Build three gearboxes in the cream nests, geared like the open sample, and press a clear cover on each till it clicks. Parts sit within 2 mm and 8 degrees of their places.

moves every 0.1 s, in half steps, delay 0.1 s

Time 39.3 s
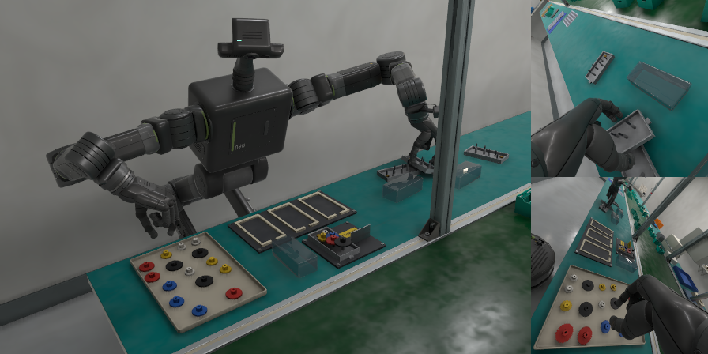C524 R438623475500600499598500520009t515530624i515564626m506544574r490540566l478539559e375603526 L610646596475596489412473462067t515494624i524412625m506412625r490459566l479461559e600592670

L498502500
hold
hold
Lt500497500i500503500m500503500
Lt500491500i500509500m500508500
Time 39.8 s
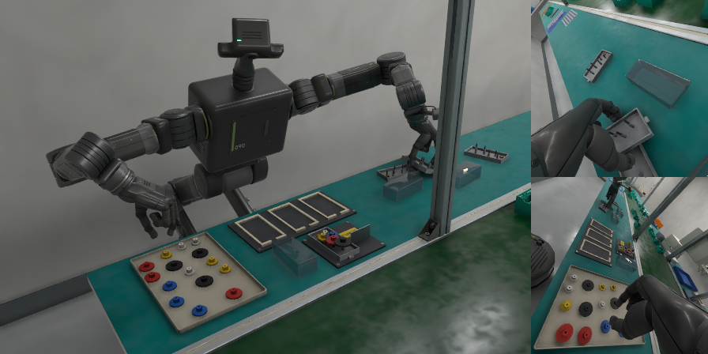C524 R438623475500600499598500520009t515530624i515564626m506544574r490540566l478539559e375603526 L609647595475596489412473462067t515494624i524412625m506412625r490459566l479461559e600592670

Lt500487500i500512500m500512500
Lt500498500i500501500m500501500
Lt501492500i499502500m500502499r500500499l500500499
Lt502483498i499506499m500506498r500500497l500500497
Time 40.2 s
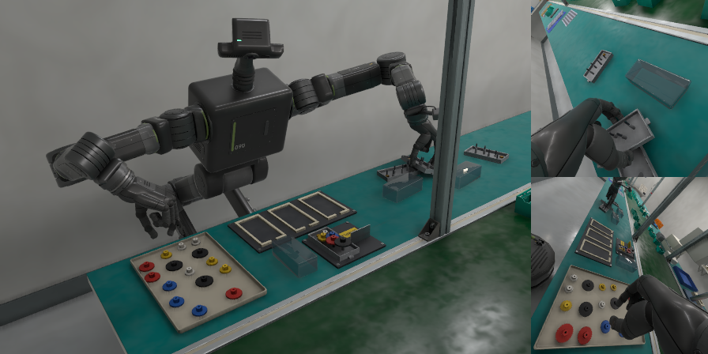C524 R438623475500600499598500520009t515530624i515564626m506544574r490540566l478539559e375603526 L609647595475596489412473462056t514489624i524418625m506418626r490459566l479461559e600592670

Lt502478497i499510499m500510498
L500492502i499511499r500500497l501499497
L500486502t501478497i499513499m500512498r500500497l501499498
L500474502501500496500l501499498
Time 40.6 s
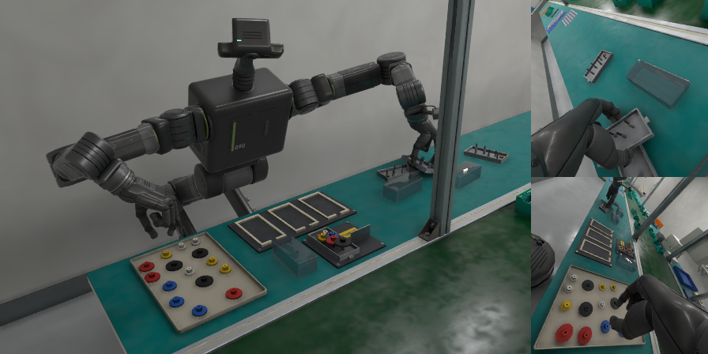C524 R438623475500600499598500520009t515530624i515564626m506544574r490540566l478539559e375603526 L610647595475596489412473462053t515486624i524419625m506418625r490459562l479460556e600592670

L499462502504500491500t501478496r500500497l500500498
L494452499507500486500l500500498
L486452495508500484500i499511499r500499497l500500498
L464462480506500484500e499460455
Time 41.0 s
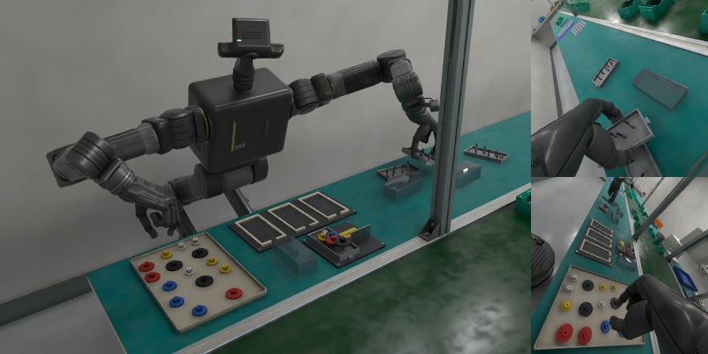C524 R438623475500600499598500520009t515530624i515564626m506544574r490540566l478539559e375603526 L609639595482598493410481461053t515487624i524419625m507419625r490459559l479460553e600590669

L440476465503498489500e498452441
L421488454502494493500r499499498l500499499
L411496448503494495500
L406500445501494498500e485456399
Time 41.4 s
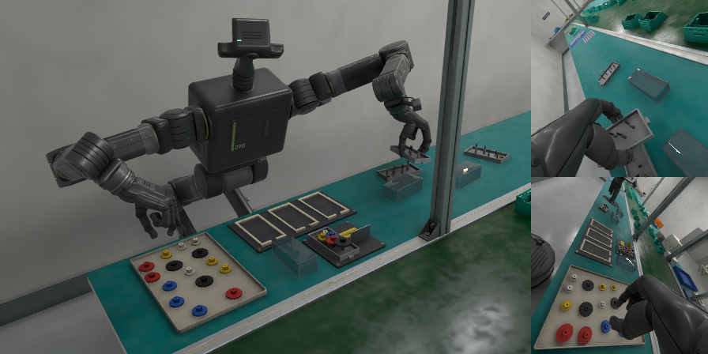C524 R438623475500600499598500520009t515530624i515564626m506544574r490540566l478539559e375603526 L596635587490599495410489458053t515487624i524419626m507419625r490458557l479459552e600581657

L405498447501494498500e470444396
L407496447501494498500e460444395
L406498445501494498500e447444392
L408498444501494498500e439450395
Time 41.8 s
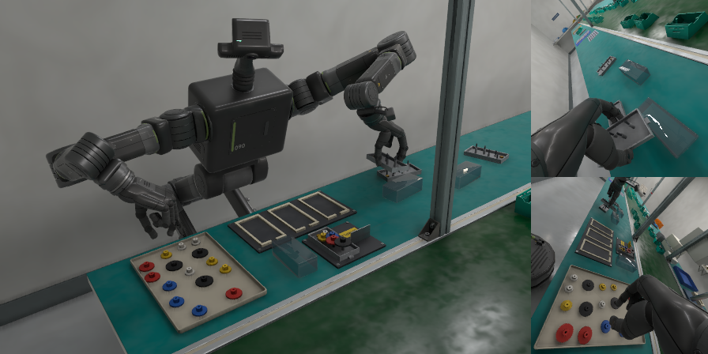C524 R438623475500600499598500520009t515530624i515564626m506544574r490540566l478539559e375603526 L577635575493600497411493454053t515487624i524419626m507419625r490458556l478459551e595570635

L407496447501494496500e431458397
L407498447501496498500e421460404
L406498445501494498500e418470409
L409496446501494498500e409474415
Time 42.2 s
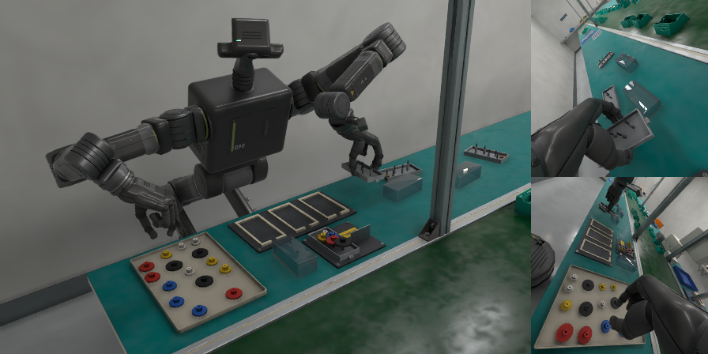C524 R438623475500600499598500520009t515530624i515564626m506544574r490540566l478539559e375603526 L557635563496600498413496451053t515487624i524419626m507419625r490458556l478459551e581560614

L409500446501494498500e405480423
L410498446501496496500e406492426
L414504451501496498500e419512431
L433520463500496498500e446530441
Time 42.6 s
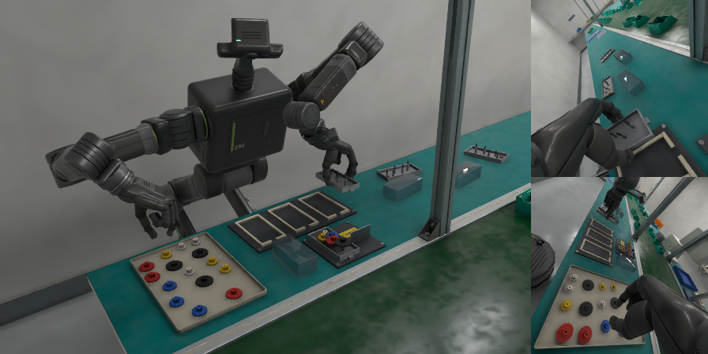C524 R438623475500600499598500520009t515530624i515564626m506544574r490540566l478539559e375603526 L538635551500600500415500447053t515487624i524419626m507419625r490458556l478459551e561556596

L454536474e477550450
L476536487e501554463
L488530495e512552472
L496514499
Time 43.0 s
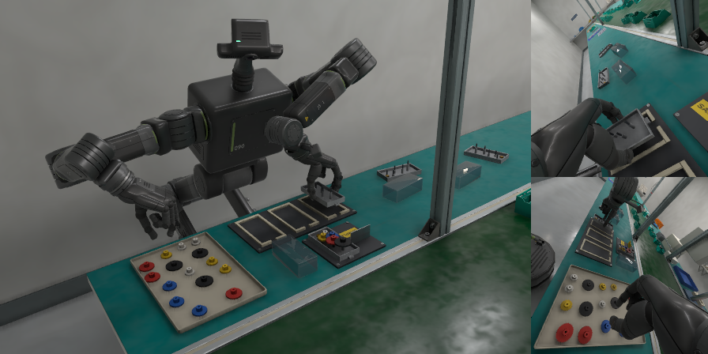C524 R438623475500600500598500520009t515530624i515564626m506544574r490540566l478539559e375603526 L530642545501600500416500445053t515487624i524419626m507419625r490458556l478459551e555565586

L499508502
hold
hold
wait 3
L503498503
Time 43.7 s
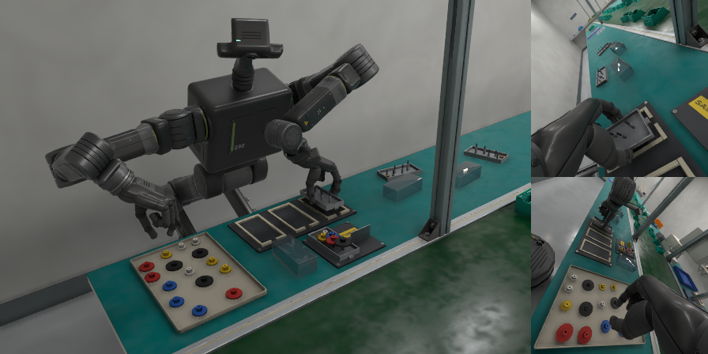C524 R438623475500600499598500520009t515530624i515564626m506544574r490540566l478539559e375603526 L529644545500600500416500446053t515487624i524419626m507419625r490458556l478459551e556568584

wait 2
L501496504
hold
L500498502
L501498496501498498500
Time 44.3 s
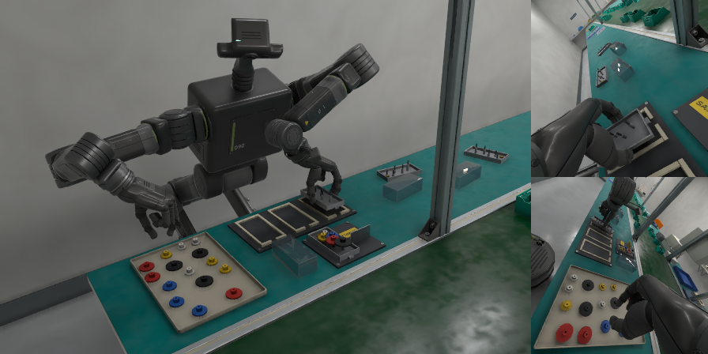C524 R438623475500600499598500520009t515530624i515564626m506544574r490540566l478539559e375603526 L530644545500600500416500446053t515487624i524419626m507419625r490458556l478459551e557568585

L502498491503496495500
L502498493
hold
hold
